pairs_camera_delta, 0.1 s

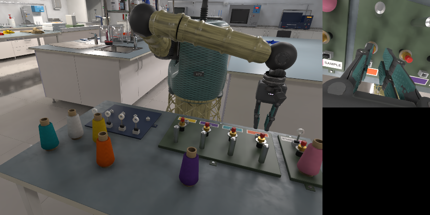R 357 53 707, -3 91 42, -91 -19 36, 22. Camera 455, 3 -90 -43

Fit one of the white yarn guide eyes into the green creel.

position x=-44 y=-14 z=+2 rotation rx=-0.2 ry=+7.7 rz=+3.6
